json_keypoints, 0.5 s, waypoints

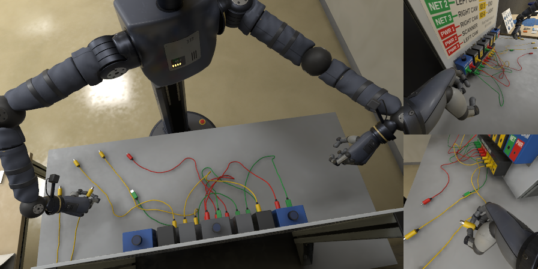R 274 -527 71, -45 24 -86, 74 63 -22, 4, tips 18 34 105, 19 59 107, 6 45 62, -10 43 56, -22 42 51. L 620 291 297, -41 -25 -88, -52 86 0, 16, tips 17 -25 106, 17 -69 107, 7 -44 74, -10 -40 66, -22 -40 59. Base. Camera 666 -243 1108, -35 21 -91, 49 87 1
{"right": {"points": [328.2, -555.4, 173.7, 264.9, -534.5, 73.1, 282.4, -519.5, 68.0], "thumb": [18.0, 33.5, 105.4], "index": [18.6, 59.5, 107.2], "middle": [6.3, 44.8, 62.4], "ring": [-10.4, 42.9, 55.6], "little": [-22.0, 41.6, 50.9]}, "left": {"points": [668.9, 320.1, 402.5, 611.0, 306.1, 296.8, 629.5, 275.4, 296.8], "thumb": [17.4, -25.3, 106.4], "index": [17.2, -68.6, 107.4], "middle": [6.5, -43.6, 74.1], "ring": [-9.8, -39.9, 66.5], "little": [-21.7, -39.6, 59.0]}, "base": [0.0, 0.0, 0.000]}

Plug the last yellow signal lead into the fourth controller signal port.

{"right": {"points": [370.7, -531.7, 174.3, 314.1, -479.6, 81.7, 332.5, -477.2, 74.0], "thumb": [18.0, 35.2, 104.4], "index": [19.4, 54.7, 105.0], "middle": [6.4, 44.8, 62.3], "ring": [-10.2, 42.4, 55.7], "little": [-21.3, 40.8, 51.1]}, "left": {"points": [668.8, 320.3, 402.4, 610.9, 306.3, 296.7, 629.5, 275.5, 296.7], "thumb": [17.4, -24.8, 106.3], "index": [17.2, -68.5, 107.4], "middle": [6.5, -43.7, 74.2], "ring": [-9.8, -39.9, 66.3], "little": [-21.3, -39.6, 58.4]}}
